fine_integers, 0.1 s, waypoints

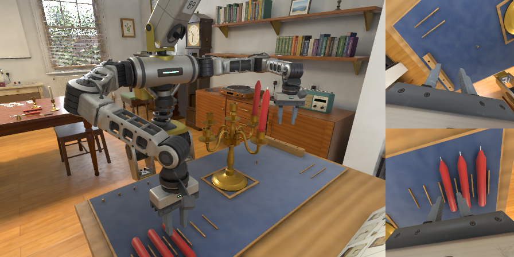R 549 -242 888, -1 0 -100, 5 -100 0, 32. L 425 377 1014, 0 0 -100, -67 -75 0, 43. Base. Camera 941 -453 1316, -78 52 -35, 56 83 -1
54888,-24154,88849,31392,753,-85,3237,42470,37656,101377,-29341,11170,-22,4262,0,0,0

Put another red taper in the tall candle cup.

54893,-24157,85948,31368,991,125,3237,42451,37637,101398,-29344,11170,-17,4262,35,-18,-9
